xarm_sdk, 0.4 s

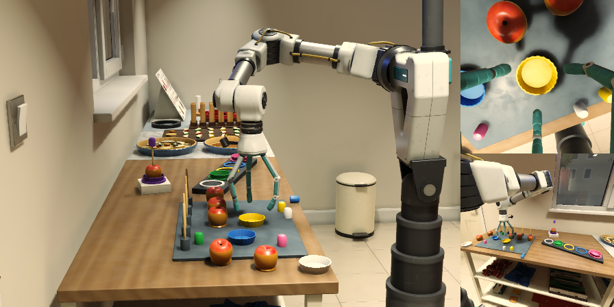R 461 -32 868, 0 0 -100, -83 -56 0, 88, tips 0 -50 199, 43 25 199, -43 25 199. Base. Camera 572 1597 1379, -3 -98 -22, -100 3 -1
arm.set_servo_cartesian([461.1, -31.8, 867.9, 179.9, -0.1, -55.8])
arm.set_gripper_position(425)
arm.move_thumb(0.0, -50.2, 199.3)
arm.move_index(43.5, 25.0, 199.4)
arm.move_middle(-43.4, 25.2, 199.3)
base.move(0.0, 0.0, 0.0)

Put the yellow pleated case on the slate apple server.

arm.set_servo_cartesian([462.0, -32.3, 833.5, 179.9, -0.1, -55.8])
arm.set_gripper_position(381)
arm.move_thumb(0.0, -46.9, 199.3)
arm.move_index(40.9, 24.1, 199.4)
arm.move_middle(-40.8, 23.8, 199.3)
